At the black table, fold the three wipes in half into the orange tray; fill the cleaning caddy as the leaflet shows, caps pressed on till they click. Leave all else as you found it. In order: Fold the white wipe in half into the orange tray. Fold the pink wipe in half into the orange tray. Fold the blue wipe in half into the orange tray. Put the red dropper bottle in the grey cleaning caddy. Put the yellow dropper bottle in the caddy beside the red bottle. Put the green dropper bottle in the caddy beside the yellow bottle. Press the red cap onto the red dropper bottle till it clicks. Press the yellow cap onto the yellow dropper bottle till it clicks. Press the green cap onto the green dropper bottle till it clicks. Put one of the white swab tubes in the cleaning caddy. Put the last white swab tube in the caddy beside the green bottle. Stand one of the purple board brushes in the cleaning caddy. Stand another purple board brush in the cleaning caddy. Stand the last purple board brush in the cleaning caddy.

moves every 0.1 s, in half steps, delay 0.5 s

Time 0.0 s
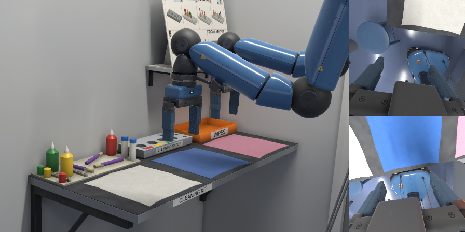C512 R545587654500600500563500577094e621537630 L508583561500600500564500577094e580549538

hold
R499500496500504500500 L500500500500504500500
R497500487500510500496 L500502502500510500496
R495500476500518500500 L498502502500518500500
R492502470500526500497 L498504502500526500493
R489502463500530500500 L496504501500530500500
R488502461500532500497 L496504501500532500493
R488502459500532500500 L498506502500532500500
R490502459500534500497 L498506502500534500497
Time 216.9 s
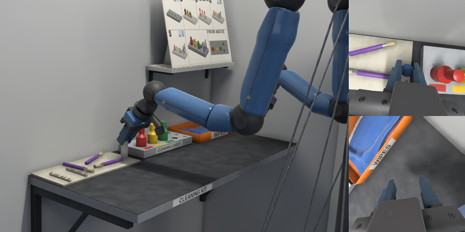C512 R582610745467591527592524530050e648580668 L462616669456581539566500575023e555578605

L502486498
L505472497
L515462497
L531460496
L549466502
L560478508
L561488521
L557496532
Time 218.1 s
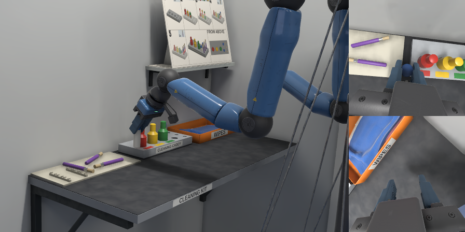C512 R582610745467591527592524530050e648580669 L476606671456581539566500575023e563580601

L544500552
L544500552
L544500554
L544500554
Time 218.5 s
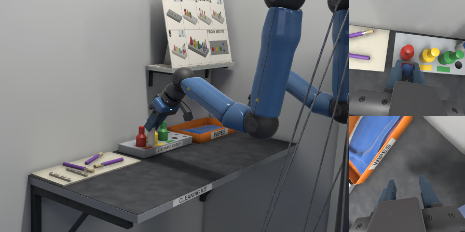C512 R582610745467591527592524530050e648580669 L487606681456581539566500575023e566580602

L542500554
L542500554
L537502557
L528502561
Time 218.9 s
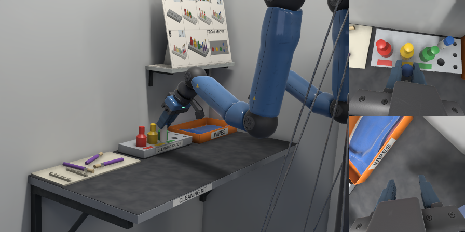C512 R582610745467591527592524530050e648580669 L497606693456581539566500575023e565580605

L512506560
L499508553
L489508541
L484508525
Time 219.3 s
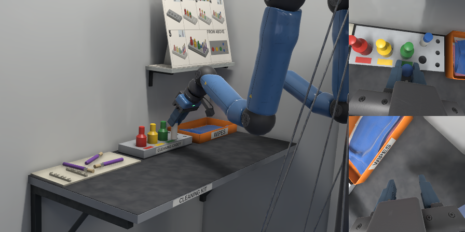C512 R582610745467591527592524530050e648580669 L506606705456581539566500575023e564578612

L489504512
hold
hold
hold
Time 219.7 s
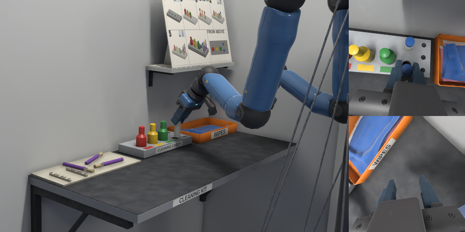C512 R582610745467591527592524530050e648580668 L506608717456581539566500575023e562576621

hold
L500502500
L498506500
L498508500
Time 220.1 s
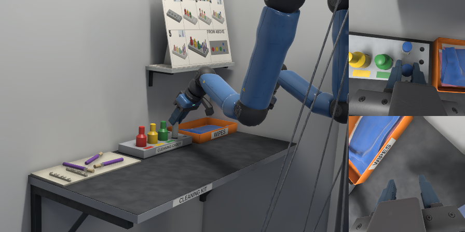C512 R582610745467591527592524530050e648580668 L505609718456581539566500575023e561575622

L500510500
L502510500
L500510500
L500510500
L500510498
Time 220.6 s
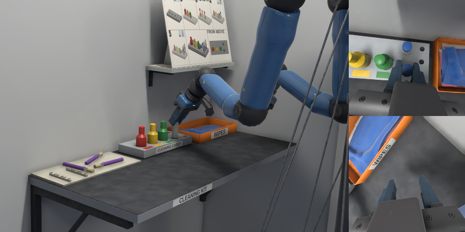C512 R582610745467591527592524530050e648580668 L505610718456581539566500575023e561575622

L500510498
L500510500
L500510500
L500510500
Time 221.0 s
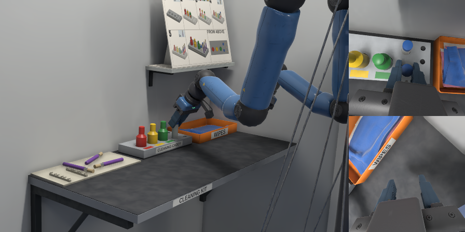C512 R582610745467591527592524530050e648580668 L505612718456581539566500575023e561575622

L500510500
L502510500
L502508498
hold
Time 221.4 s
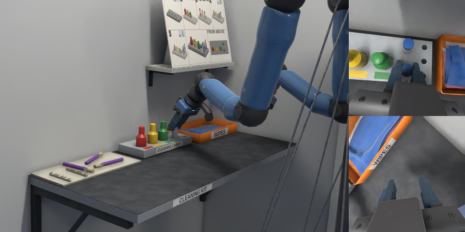C512 R582610745467591527592524530050e648580668 L505614718456581539566500575023e561576622

hold
L500504500498500500511
hold
hold
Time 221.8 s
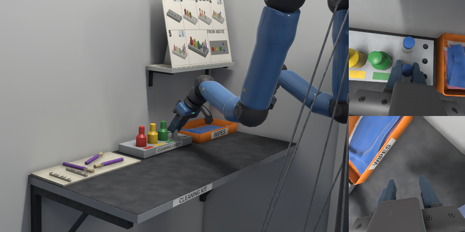C512 R582610745467591527592524530050e648580668 L505617718456581539566500575023e561576622

hold
hold
hold
L500496498
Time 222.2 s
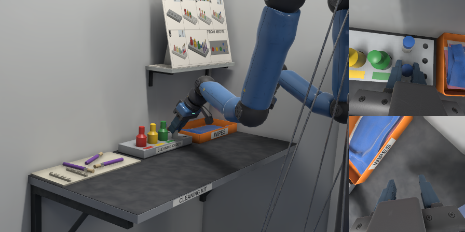C512 R582610745467591527592524530050e648580668 L505617718456581539566500575023e561576622

L508486493
L515476489502498498500
L522464482503494496500
L526456475503490495500
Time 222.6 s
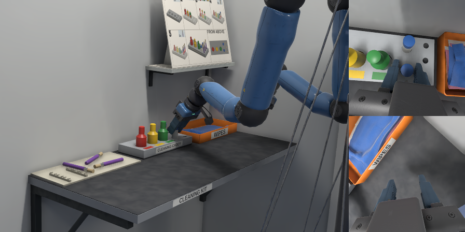C512 R582610745467591527592524530050e648580668 L505617718456581539566500575034e561576622

L520460472508482493500
L512472470510476492500
L505484475508480491500
L500492480506486493500
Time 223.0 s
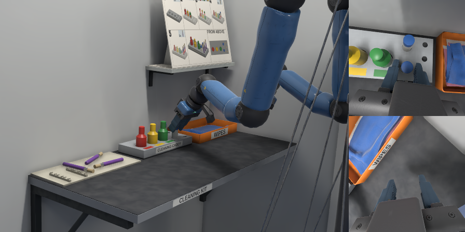C512 R582610745467591527592524530050e648580669 L507613716456581539565499576034e563576619

L498496489505492497500
hold
hold
hold
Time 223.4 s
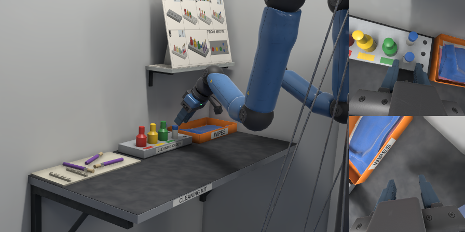C512 R582610745467591527592524530050e648580669 L511606710455581538554491584034e565578615

L498498491502494498500
L494496482505486495500
L487494473510480492500
L485494466512476490500
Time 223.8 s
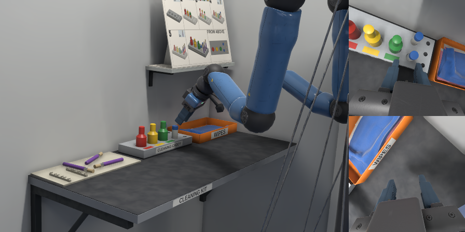C512 R582610745467591527592524530050e648580668 L511605708455581538550488586034e565578614

L482494461513474488500
L480494459515470487497
L480494459515470487500
L478496459515470489500
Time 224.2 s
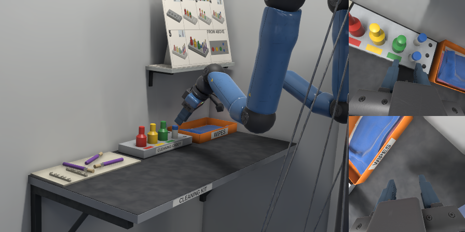C512 R582610745467591527592524530050e648580669 L510604705455581537541482590034e565579612

L476496460515470489500
L476496460515470489500
L474498460515468489500
L472498459515468487500
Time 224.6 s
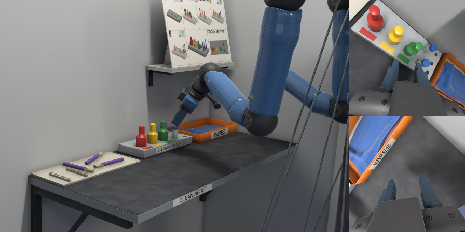C512 R582610745467591527592524530050e648580668 L505603696455582536518469593034e566579607

L472500459515470487500
L471500461515470489500
L469500463517470489500
L467500462517470489500
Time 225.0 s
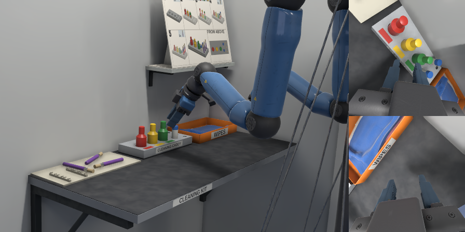C512 R582610745467591527592524530050e648580668 L500602687454582534492458590031e567580603

L465502462517470489500
L465504462517470489497
L465506462515470489497
L463506462515468489497
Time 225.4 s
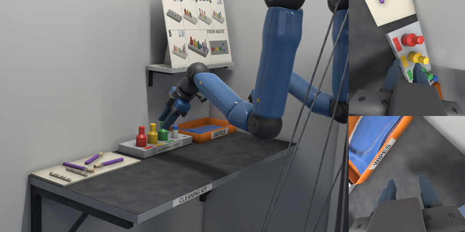C512 R582610745467591527592524530050e648580668 L493602678454582534468449580031e568580600

L461506461516468491500
L461508461517470489500
L463510464515470489500
L462508465517470489500
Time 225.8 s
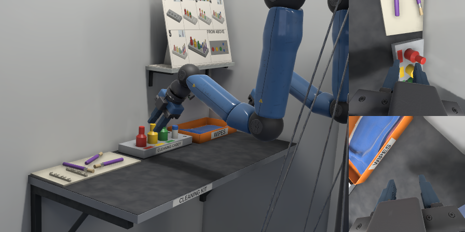C512 R582610745467591527592524530050e648580668 L485603669453582533446444563028e568580598

L463508464517470489500
L464508466515470489500
L464508468516470491500
L464508468516470491500
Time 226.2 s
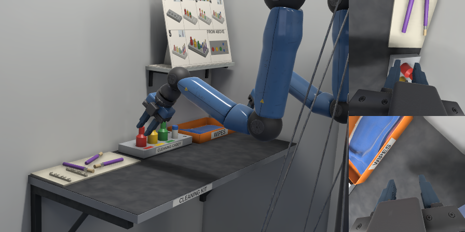C512 R582610745467591527592524530050e648580668 L476605661453582532428443540028e567580598

L464510466517470489500
L464510468517470489500
L461510469517468489500
L461510469517468489500
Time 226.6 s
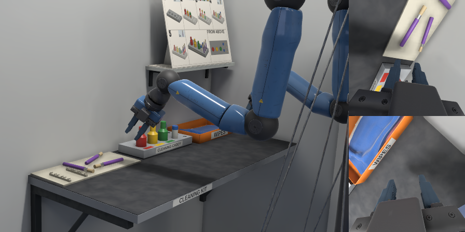C512 R582610745467591527592524530050e648580668 L468607653452582532417446515028e564580599

L461512469516470491500
L463512472516470491500
L463514474517470489500
L463514474517470489500
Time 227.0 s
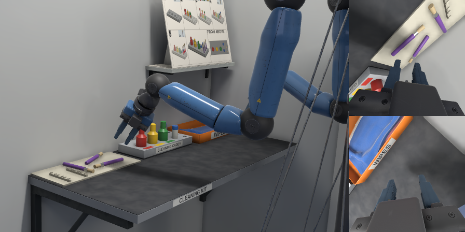C512 R582610745467591527592524530050e648580668 L460610646452582531412453487028e560580599

L464514476517470489500
L464514476516470491500
L464516478516470491500
L465518480517470489500
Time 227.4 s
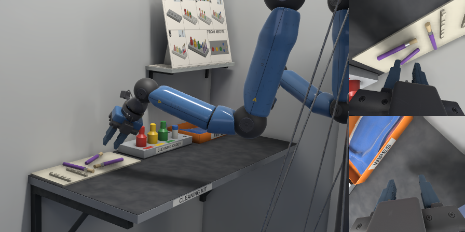C512 R582610745467591527592524530050e648580668 L451613640451582530415464461028e555579600

L467520483517470489500
L466520485516470491500
L468522485516472491500
L474520488514474491500
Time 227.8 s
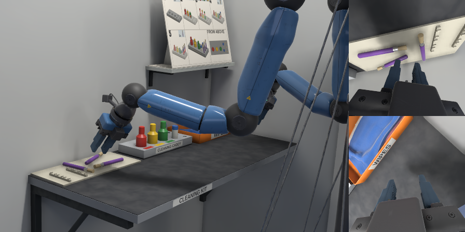C512 R582610745467591527592524530050e648580668 L443616635451582530424477439028e549577600

L479516493511480494500
L485512495509486498500
L493506496505492497500
hold
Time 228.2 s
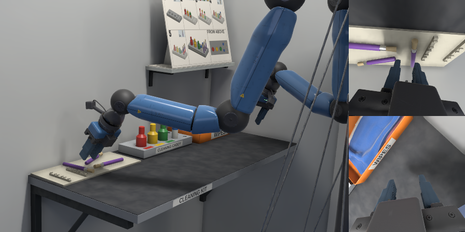C512 R582610745467591527592524530050e648580668 L435621631451582529439492421028e543575600

hold
hold
L500502502
L500506502
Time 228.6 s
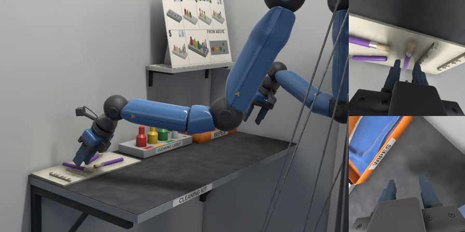C512 R582610745467591527592524530050e648580668 L432624630451582529449500414028e539574600

L500508502
L500508502
L500506500
L500506500
L502508500
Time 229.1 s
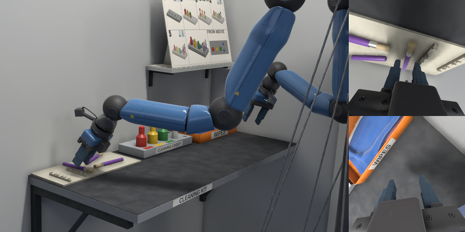C512 R582610745467591527592524530050e648580668 L431625630451582529449500414028e539574600

L500508500
L500508500
L500506500
L502504500
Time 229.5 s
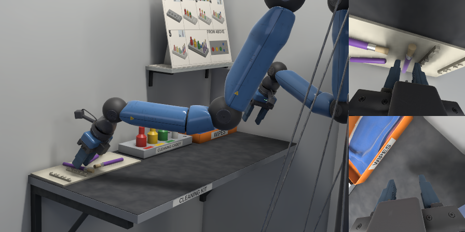C512 R582610745467591527592524530050e648580668 L431627630451582529449500414028e539574600

hold
hold
L500502498500500500472
hold
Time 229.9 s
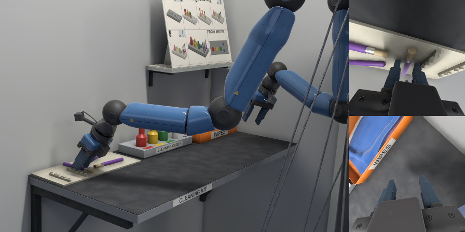C512 R582610745467591527592524530050e648580668 L431628631451582529449500414028e539574600

hold
hold
hold
hold
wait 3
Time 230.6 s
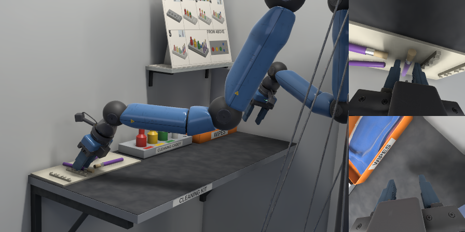C512 R582610745467591527592524530050e648580668 L431628631451582529449500414025e539574600

hold
L502486498
L507470497498500502500
L513460499495508505500
L518460500492518507500
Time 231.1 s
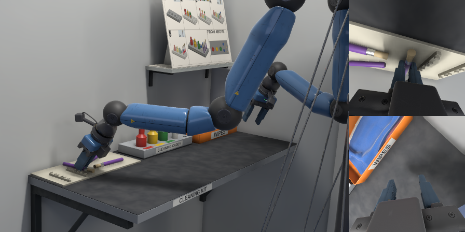C512 R582610745467591527592524530050e648580668 L432628631451582529449500414012e539574600

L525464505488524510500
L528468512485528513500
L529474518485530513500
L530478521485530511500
